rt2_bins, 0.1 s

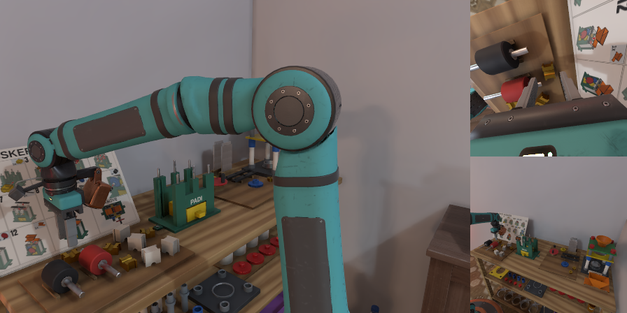R 626 216 73, 0 0 -100, 100 2 0, 45. Base. Camera -149 453 464, 66 -70 -26, -73 -69 0

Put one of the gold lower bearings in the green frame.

0 128 128 125 128 128 128 151 128 128 128
